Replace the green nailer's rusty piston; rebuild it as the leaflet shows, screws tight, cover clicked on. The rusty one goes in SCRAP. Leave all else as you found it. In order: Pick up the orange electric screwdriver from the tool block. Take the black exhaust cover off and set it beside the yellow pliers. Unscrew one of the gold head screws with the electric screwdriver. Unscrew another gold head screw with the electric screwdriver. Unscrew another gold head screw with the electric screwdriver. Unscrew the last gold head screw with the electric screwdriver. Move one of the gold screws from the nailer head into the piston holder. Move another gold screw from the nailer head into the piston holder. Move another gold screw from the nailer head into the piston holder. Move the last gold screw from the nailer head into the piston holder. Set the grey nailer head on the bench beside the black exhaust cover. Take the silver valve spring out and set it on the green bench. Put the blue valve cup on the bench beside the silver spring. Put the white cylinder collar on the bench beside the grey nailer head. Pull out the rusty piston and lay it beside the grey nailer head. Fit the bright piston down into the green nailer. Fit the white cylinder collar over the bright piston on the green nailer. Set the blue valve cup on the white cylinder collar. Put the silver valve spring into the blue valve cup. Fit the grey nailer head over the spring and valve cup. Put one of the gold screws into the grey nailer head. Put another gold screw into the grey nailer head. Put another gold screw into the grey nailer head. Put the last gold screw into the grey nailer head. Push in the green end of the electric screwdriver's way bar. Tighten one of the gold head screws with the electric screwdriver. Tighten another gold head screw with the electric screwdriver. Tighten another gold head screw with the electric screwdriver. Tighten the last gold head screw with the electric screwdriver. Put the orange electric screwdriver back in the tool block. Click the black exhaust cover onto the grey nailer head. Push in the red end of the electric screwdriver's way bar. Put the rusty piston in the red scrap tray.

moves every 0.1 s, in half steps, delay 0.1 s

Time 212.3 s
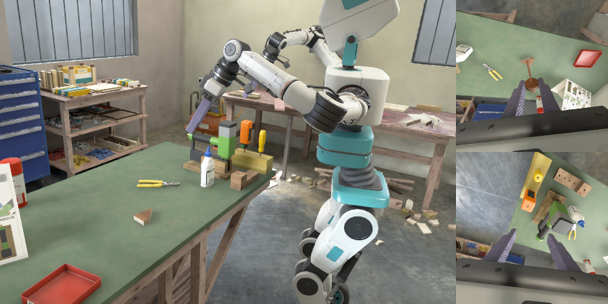C520 R525584659457590511475500403075e605520710 L480584516453588508484500401031e563553470

B486499574
B486499577
B486499578
B486499580
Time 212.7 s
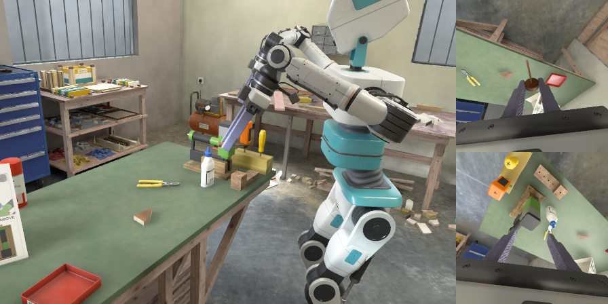C520 R518584631456590501498500400075e585520699 L508584482453588497507500400031e598553457

B485499580
L502498500 B485499579
B486499577
B486499575
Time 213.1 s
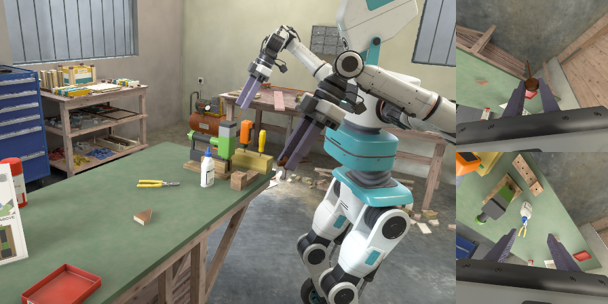C520 R518584601457590490523500403075e566520684 L545584454455588485531500405031e638553452

B487499571
B488499566
L498500500 B489499561
B490499555
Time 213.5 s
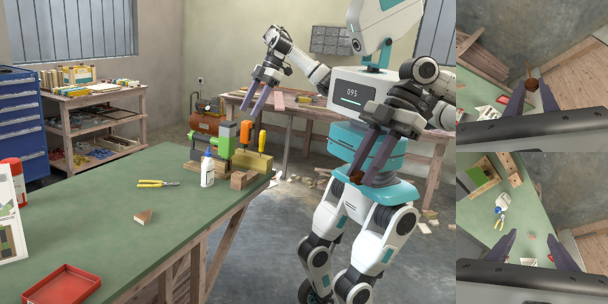C520 R524584576460590481543500410075e553520666 L582584438459588476551500414031e675553456

B491499548
B492500541
R499500502 L499500502 B494500533
L498500500 B496500524
